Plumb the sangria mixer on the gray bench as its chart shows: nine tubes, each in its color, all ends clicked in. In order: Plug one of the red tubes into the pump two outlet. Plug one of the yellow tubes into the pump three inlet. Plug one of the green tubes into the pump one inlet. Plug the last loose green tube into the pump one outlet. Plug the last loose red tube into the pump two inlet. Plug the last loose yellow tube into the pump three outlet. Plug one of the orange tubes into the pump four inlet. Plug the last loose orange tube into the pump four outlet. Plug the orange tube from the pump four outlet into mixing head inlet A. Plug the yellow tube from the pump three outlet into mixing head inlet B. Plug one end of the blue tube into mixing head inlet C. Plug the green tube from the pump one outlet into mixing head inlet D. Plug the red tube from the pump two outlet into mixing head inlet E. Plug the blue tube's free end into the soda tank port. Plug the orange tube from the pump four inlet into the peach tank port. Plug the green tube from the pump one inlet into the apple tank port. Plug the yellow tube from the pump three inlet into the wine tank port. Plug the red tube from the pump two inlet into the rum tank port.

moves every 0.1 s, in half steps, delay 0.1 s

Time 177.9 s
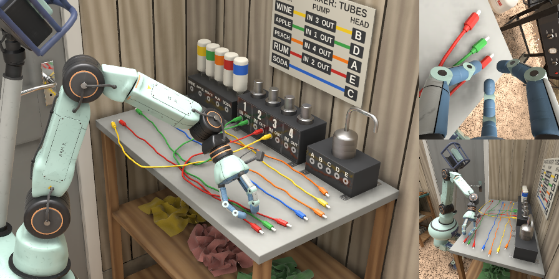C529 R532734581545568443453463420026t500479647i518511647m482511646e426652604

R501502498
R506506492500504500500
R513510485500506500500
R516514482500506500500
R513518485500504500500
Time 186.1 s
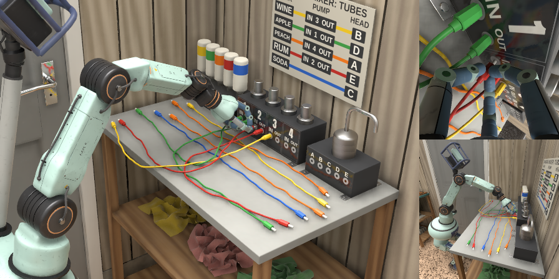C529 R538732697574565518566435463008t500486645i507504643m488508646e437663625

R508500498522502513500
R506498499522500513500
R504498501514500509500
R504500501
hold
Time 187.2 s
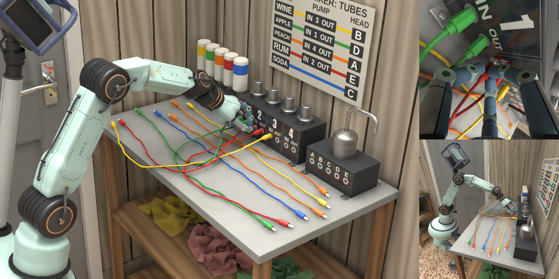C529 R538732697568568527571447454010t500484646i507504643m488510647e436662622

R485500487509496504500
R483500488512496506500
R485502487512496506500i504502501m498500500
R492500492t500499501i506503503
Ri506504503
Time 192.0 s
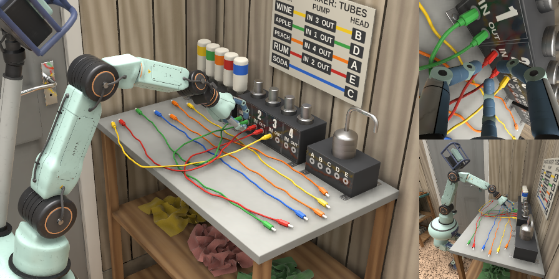C529 R531726693564568537576455453026t500479647i518510647m482510647e430656614

R461474519498476509500
R454480533498470509500
R451484546498466511500
R453492554496464511500
R456498557496462509500
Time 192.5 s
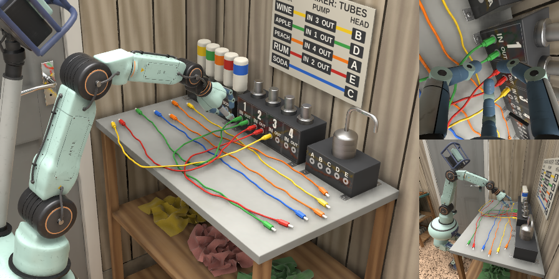C529 R520719700549573548587460472026t500479647i519510647m482510647e427654612

R457500561497460507500
R459502563499460506500
R463504564499462506500
R465508563501462504500
R466510565505460503500
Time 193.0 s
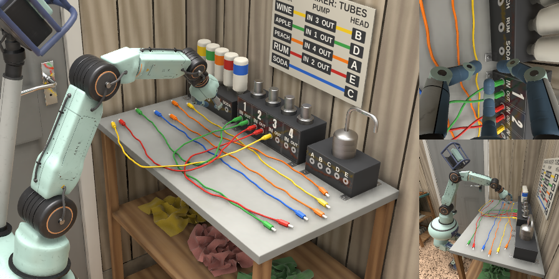C529 R508720717525577559594465506026t500479647i519510647m482510647e432658618

R470510564507462503500
R472512564506462501500
R472514566506462501500
R475520567509462502500
R478526567511464504500
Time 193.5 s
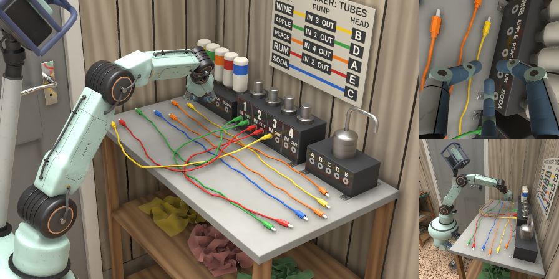C529 R500722733503575566587466535026t500479647i519510647m482510647e440667629

R480536564511468504500
R483544559511472502500
R488542544507482503500
R492536527504490501500
R495522513
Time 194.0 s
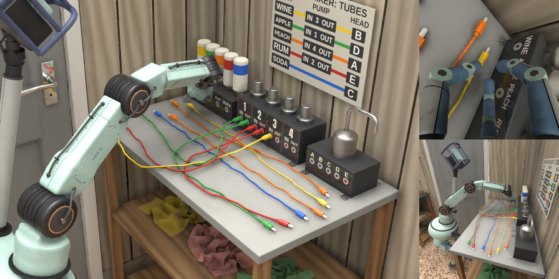C529 R493732751480569570574464557026t500479647i519510647m482510647e448682642

hold
hold
hold
hold
R498504509500498500500
R493508516500494500500
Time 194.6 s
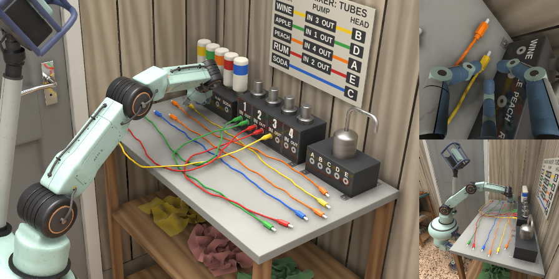C529 R492735753479568570573463558026t500479647i519510647m482510647e449683643

R492514518
R495516515500496500500
R496518511
R499520506
R499518502
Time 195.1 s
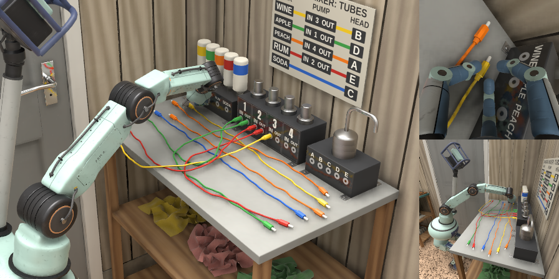C529 R491739757476568569571463561026t500479647i519511647m482510647e450688647

R500516500
R500510500
hold
Rt500499500
hold
Rt500504501i495497500m505497500
R500504500
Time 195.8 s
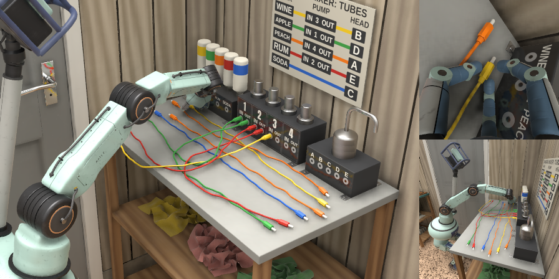C529 R491742757476568569571463561025t500480646i519510647m482511647e451689647

R500506500t500504501i495497500m505497500
R500508500t500505500i495497500m505497500
Rt500502499i497498499m504497498
R502508501t500505497i494497496m508494495
R502510501t500507496i491495494m511491492
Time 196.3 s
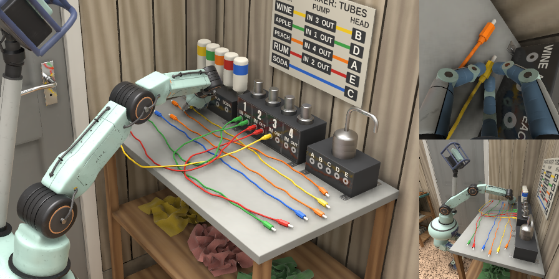C529 R491742757476568569571463561013t500486647i512507647m487509648e451689647

hold
hold
hold
R502504501m509490494
R502496501
R502484500
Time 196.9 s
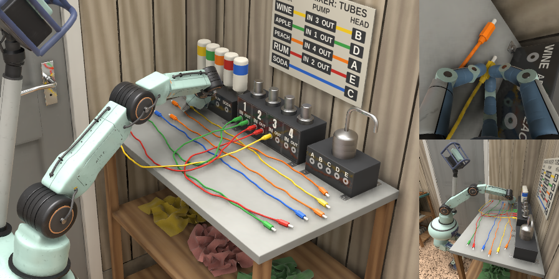C529 R491742757476568569571463561008t500487646i507504643m488509646e451689647

R500470500t500506497i499500499m507491495
R498464500t500505498i502502501m505492496
R500470500
R500478500
R500488500t500503499i503501502m503495498
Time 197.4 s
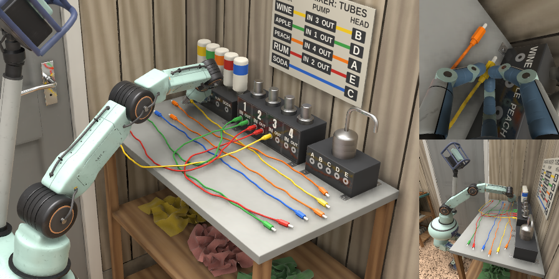C529 R491736757476568569571463561008t500486646i507504643m488508646e450688647

Rt500503498
hold
Rt500504498
hold
R501496498500502500500
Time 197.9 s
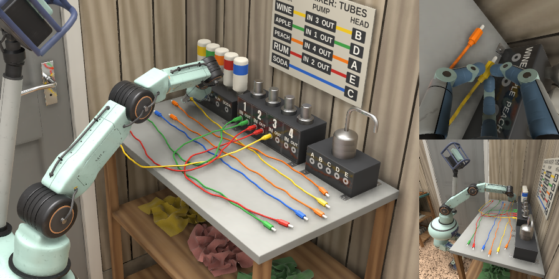C529 R491734757476568569571463561011t500485646i509505645m487508646e450688647

R504480491500508502500
R510460481500516502500
R515444468498524500500
R518434455498530500500
R517430443499534502500i499500499
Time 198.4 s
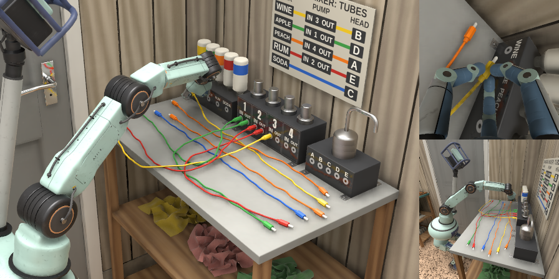C529 R493727753484568571577464552011t500485646i509505645m487508646e447680642

R519432432499538502500
R519442422497538503500t500505498i498499499m504494497
R519450415497538503500t500506498i498499499m506493497
R522458407499538502500t500506497i497498498m507492495
R525470402499536502500t500507497i497498498m508492495
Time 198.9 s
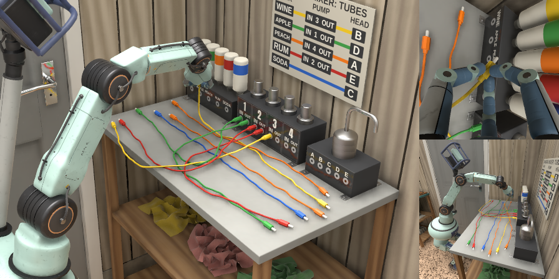C529 R499710734507569572591466523009t500485646i508505644m487507646e436662624

R528482399499536502500t500508496i496498498m509491494
R530492399499536502500
R536502399499534502500i498499499
R541510402499534502500
R548520405499534502500
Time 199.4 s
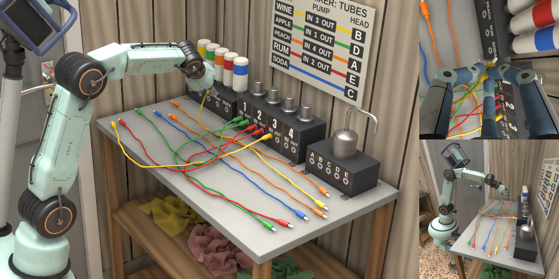C529 R507705706529569567595469491007t500486646i505503642m487507646e423652608

R553526410498532500500
R558532415498532500500
R562538422498530500500
R568544429499530502500
R574550438498530500500
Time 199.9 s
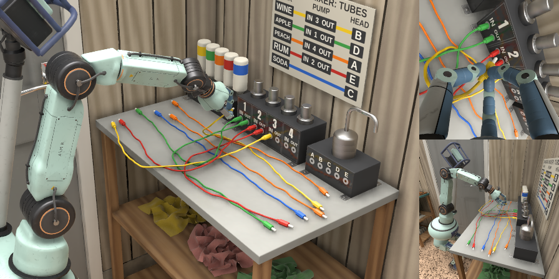C529 R522712681547569555588470463007t500486646i505503642m487507646e419650604

R579556449498530500500
R580560463498530500500
R574556483498526500500
R562548502500520500500
R545536510500514498500
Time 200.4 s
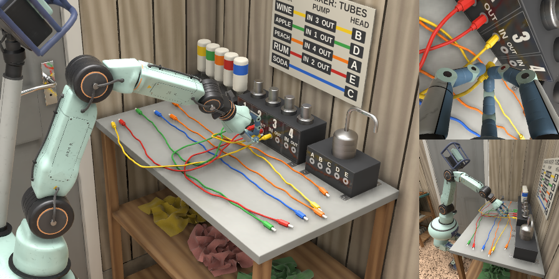C529 R543727668558570541576471442007t500486646i505503642m487507646e431655609

R527524512500508498500
R512510509t500507497i502500501m507492496
Rt500506498i503501502m505493497
R500500500
Rt500503499i503502502m504496498
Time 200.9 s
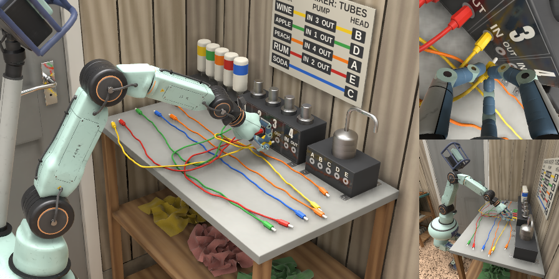C529 R550732670561570537571471437008t500486646i506503643m487507647e437658612

Rt500503498
hold
R502500501t500504498
R507500503501490498500
R512500506503482495500
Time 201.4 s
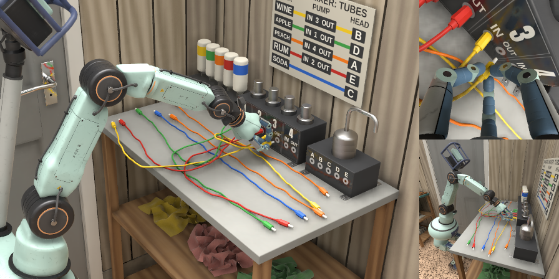C529 R550732670561570537571471437011t500485646i509505644m486507647e437658612

R514500507503486497500
R512500507
R510502506510498506500
R511500504520500514500
R513500501524500517500
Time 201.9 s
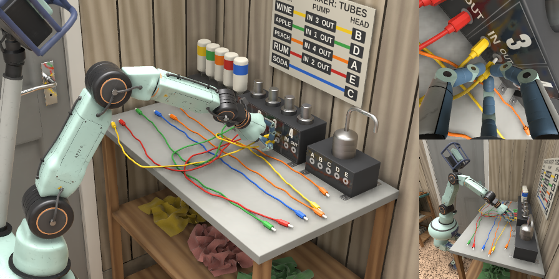C529 R553732672558568545577473442011t500485646i509505644m486507647e441660612

R509500502520500514500
R505500505500500500500i499500499m506496497
R504502507480500486500t500505498i498499499
R502502508470500478500t500506497i497498498m508495496
R500500508468500477500t500507497i497498498m508494495
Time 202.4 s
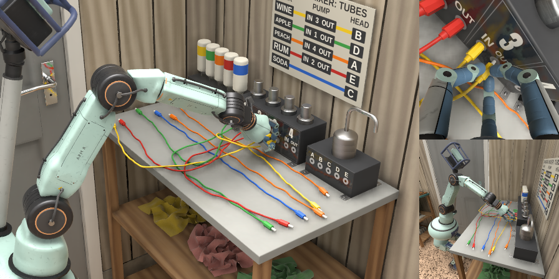C529 R554732673555568549578480441010t500485646i508505644m487507647e443662613

R500500508468500477500t500508497i496498498m509493495
R501500506473500480500t500507497m510492494
R505500503492500494500
R506500501515500511500
R508500500524500515500
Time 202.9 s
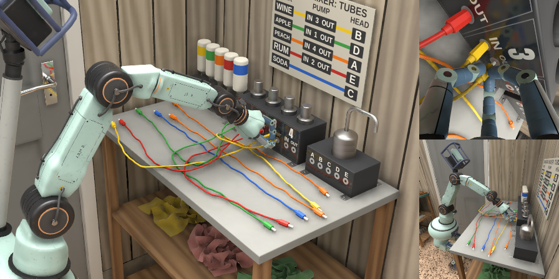C529 R554732674565568534573456448007t500486646i505503642m487507646e440661615

R509500502519500512500
R504500501510500506500
R502500501505500503500
hold
hold
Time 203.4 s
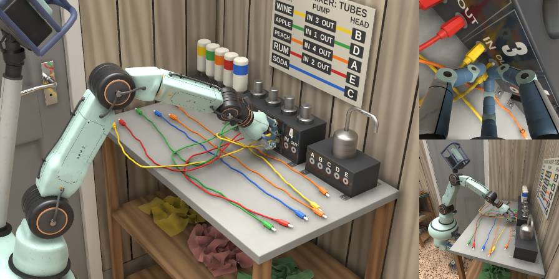C529 R555732674559568543577470443007t500486646i505503642m487507646e442662614

R500500500t500506497i499499499m507494496
R498500499t500502499m503498499
R495500497500500498500t500499500i501500500m499500500
R493500496498498499500t500497500i503502501m497501500
R488500493495496497500i503502501
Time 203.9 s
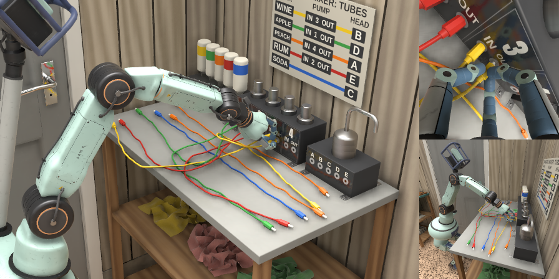C529 R554732674559568543576470443008t500485646i505503642m487509647e442661613

R485500489493496496500
R483500488493496496500
R483500490493496497500i504502501
R490498494i506503502
R498500499t500499500i506504503
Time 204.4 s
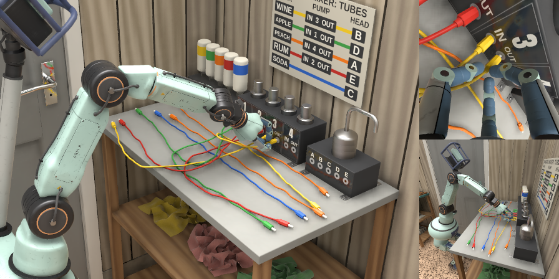C529 R550732671560568542577464448014t500483646i509505643m485509646e438659612

Ri505503503
R500500500500500498500
Ri502501501
R500500500500500500500
hold
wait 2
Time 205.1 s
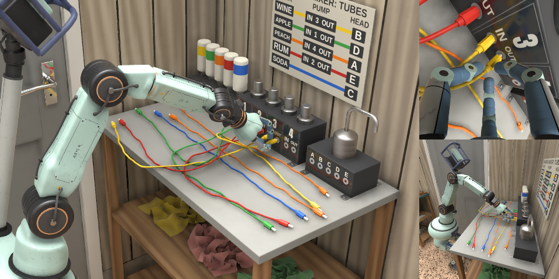C529 R550732671560568542577464448019t500482646i515509646m484509646e438659612

Ri501500500
Rt500504500i496498500m504498500
R500500498
Ri496498500m504498500
Rt500504501i496497500m504498500
R498500500t500504501i496497500m504498500
Rt500504500i496497500m504497500
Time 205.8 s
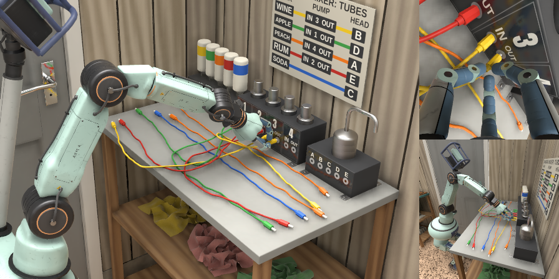C529 R550732671560568542577464448009t500487647i511506647m489506647e438659612

R500500500t500506500i495498500m505497500
Rt500506500i495498500m505497500
Ri495498500m505497500
Rt500507499i494497499m506497499
Rt500502499i493496499m502499499
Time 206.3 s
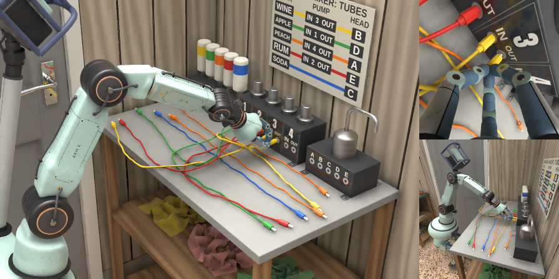C529 R550732671560568542577464448000t500492648i507504648m493504648e437658612

Rt500509495i489494493m511494493
Rt500510495i489493493m512494493
hold
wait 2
R502500501502500501500
R502500501505500503500
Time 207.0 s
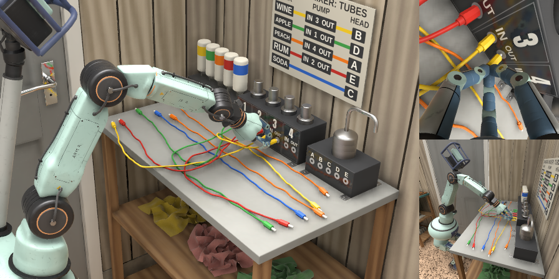C529 R550732671560568542577464448000t500493648i506504648m494503648e437658612

R504500501507500504500
R509500504507500504500
R512498507507500504500
R517496512
R518498514495500497500t500510495i489493493m513493493
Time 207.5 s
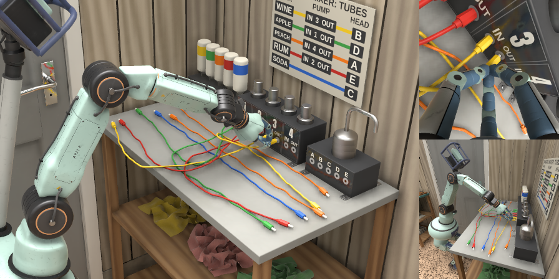C529 R551732671557568545579470446000t500493648i505504648m493503648e439659612

R516498515485500489500i488493492m514493492
R514500517480500484500t500510495i491494494m514495493
R514502517479500482500
R516502517
R514502509507500503500
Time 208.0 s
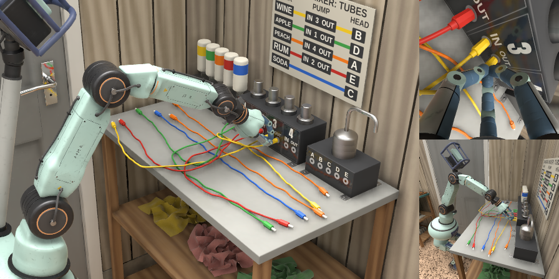C529 R552731672562569538576458451000t500492648i504503648m491502649e439660614

R511502504516500509500
R502500500514500507500
R498500499509500502500
R498500499t500510495i490493494
Rt500511495i489492493m515493492
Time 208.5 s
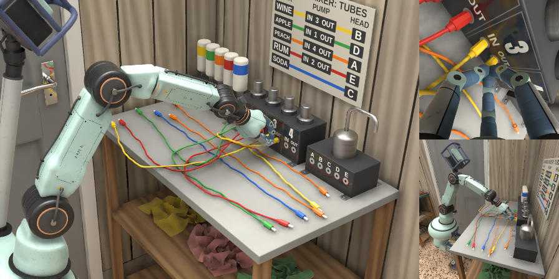C529 R553731672560569541578463449000t500493648i505504648m492503649e440660613

Rt500512494i488492492m516492491
Ri487491491m517491490
R498498500t500510494i489492492m514493491
R498498499t500500497i499498496m504498495
R495496495t500489498i510504498m493505497
R490492494t500485499i513506499m489507498
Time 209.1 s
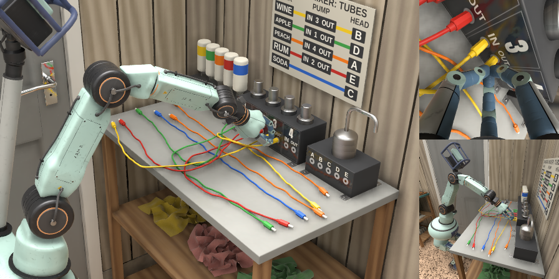C529 R552730672560568542577463448000t500494647i505504647m493503648e439659612

R488488491
R483484488t500493501i508504501
R482478484500502502500m497502501
R483472479499508502500
R488468474497514505500
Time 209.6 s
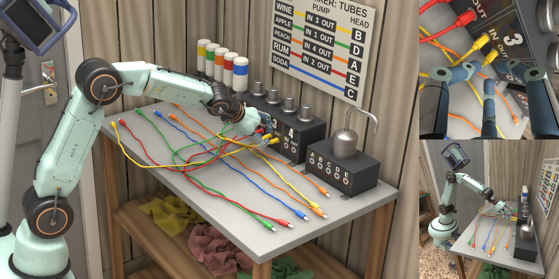C529 R548726669560568541577464447026t500478647i518510646m482510646e435657610

R495472468497520505500
R507478459496528507500
R516484453496534509500
R523490449496536509500
R529494450496536507500
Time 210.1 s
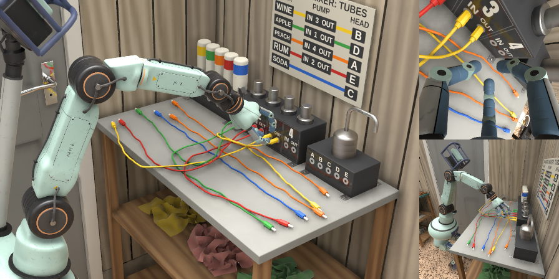C529 R548720659563573526566466433026t500478647i519510646m482511647e431655609

R532500454497538507500
R534502453499538504500
R537504455499538502500
R537504456499538502500
R538508460498538500500
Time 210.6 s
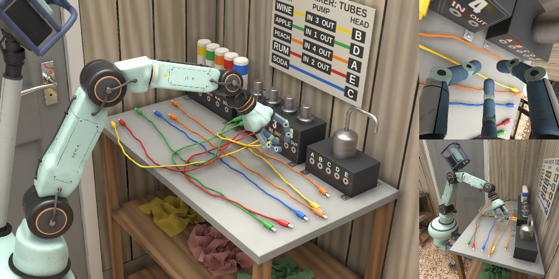C529 R557719645564576503541468415026t500478647i519510647m482511647e437658611

R540508462499538496500
R541510464499538494500
R543512463496538493500
R546516467496536493500
R546520469496536491500
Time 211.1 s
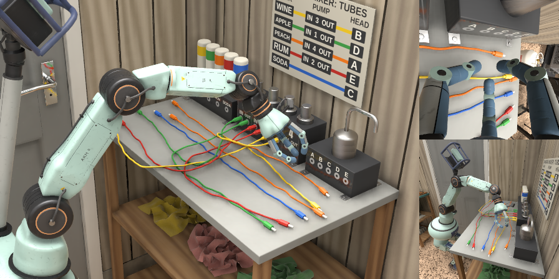C529 R568722634563575479508467406026t500478647i519510647m482511647e448666615

R546530469496534491500
R544540469494532491500
R539544473494524493500
R529542483497514497500
R516528490500506498500
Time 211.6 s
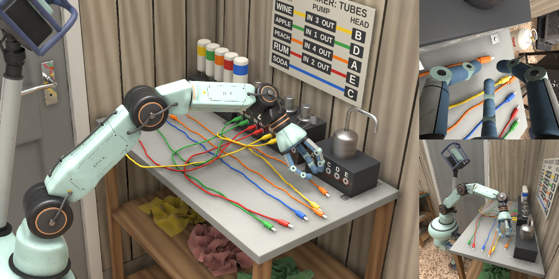C529 R580731625559569458478464409026t500478647i519510647m482511647e462679619

R507514494500502498500
hold
hold
hold
R509502494
R518508488498498500500
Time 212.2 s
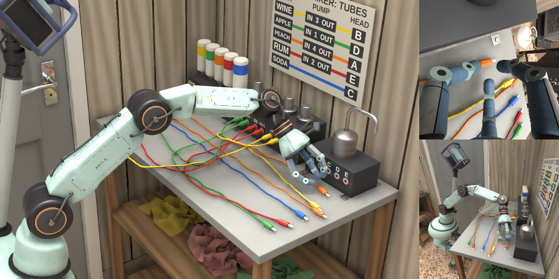C529 R582734623558569456475464410026t500478647i519510647m482511647e465682620

R522514487
R520516489500498500500
R513520493
R505518497
R500516498
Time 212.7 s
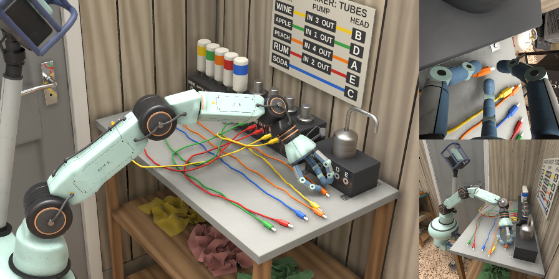C529 R587738620558568457476463410026t500478647i519510647m482511647e468686619

R500512498
R497506497500502500500
R493502496500504500500
R488500494500508500500
R488500493500512500500
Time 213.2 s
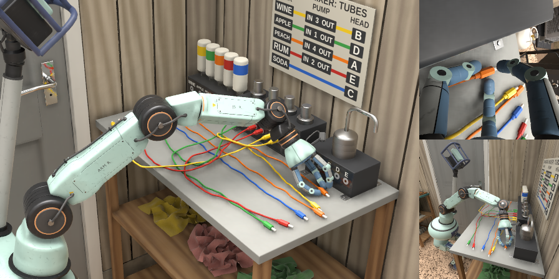C529 R586741619558568456475463410026t500478647i519510647m482511647e468686619

R486500491500516500500
R483500490500516500500
R486500491500514500500
R490500494500512500500
R498500499500508500500
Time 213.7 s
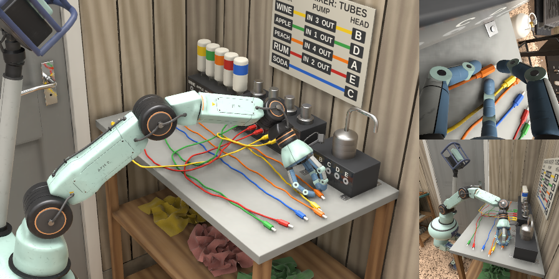C529 R582741617552568449463464414026t500478647i519510647m482511647e468686619

R502500501498506500500
R502500501
R500502500500500500500
hold
hold
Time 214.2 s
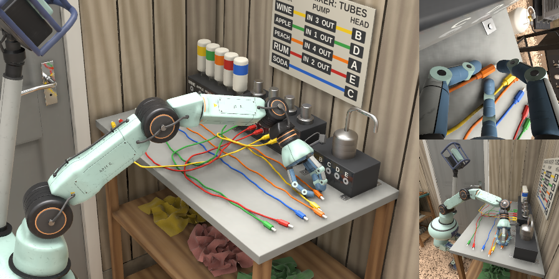C529 R582741617549568446459463416026t500478647i519510647m482511647e469688620

hold
R497500497500506500500
R495500495500512500500
R493500496500516500500
R495500497500518500500
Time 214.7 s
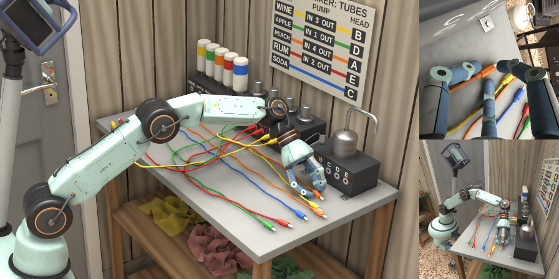C529 R581741616547568444456463418026t500478647i519510647m482511647e470690621

R500502500500512500500
R504504501
hold
hold
R500502500
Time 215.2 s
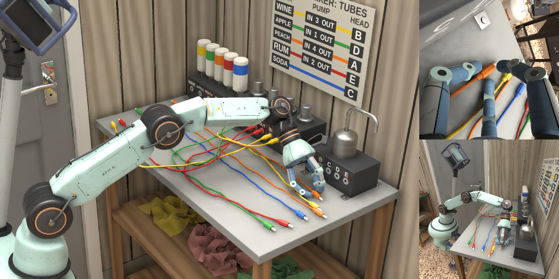C529 R581741616543568441449464422026t500479646i519510647m482511647e473694622

hold
Rt500505500i496498500m505497500
R501504498
R503504497t500505500i496498500m505497500
R503504497t500504500i496498500m505497499
R501506498t500499500i496498500m501499499
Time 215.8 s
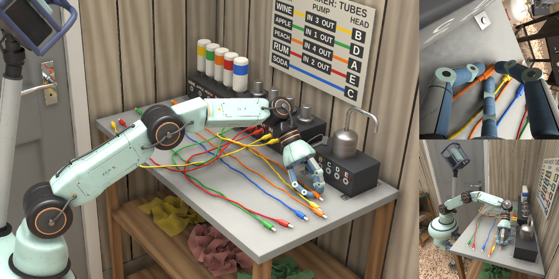C529 R581741615543568441449464422017t500484646i515509647m486509647e473695622

Ri496498500
R500508498t500502499i497498498m505496497
R500508500t500506498i494496496m509493496
Rt500508497i492495494m512492494
hold
